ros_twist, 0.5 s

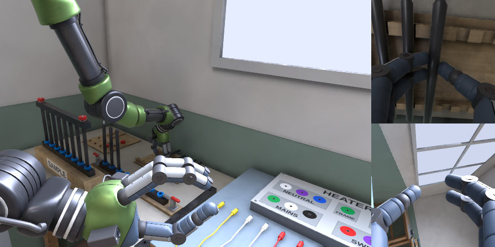R 405 -220 423, 97 0 25, -25 0 97, 30, tips 0 -24 146, 12 23 147, -12 23 147. L 346 615 49, -1 0 -100, -71 70 0, 8, tips 0 13 144, 12 -12 146, -12 -12 146. Base. Camera 357 -504 619, 8 94 -34, 100 -8 3

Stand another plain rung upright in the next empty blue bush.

right_twist: {linear: {x: -0.001, y: -0.001, z: 0.000}, angular: {x: 0.00, y: 0.00, z: 0.00}}
right_gripper: {position: 0.030}
right_thumb: {thumb_x: 0.000, thumb_y: 0.000, thumb_z: 0.000}
right_index: {index_x: 0.000, index_y: 0.000, index_z: 0.000}
right_middle: {middle_x: 0.000, middle_y: 0.000, middle_z: 0.000}
left_twist: {linear: {x: -0.023, y: -0.078, z: 0.085}, angular: {x: -0.09, y: 0.58, z: -0.35}}
left_gripper: {position: 0.000}
left_thumb: {thumb_x: 0.000, thumb_y: 0.000, thumb_z: 0.000}
left_index: {index_x: 0.000, index_y: 0.000, index_z: 0.000}
left_middle: {middle_x: 0.000, middle_y: 0.000, middle_z: 0.000}
cmd_vel: {linear: {x: 0.000, y: 0.000}, angular: {z: 0.000}}
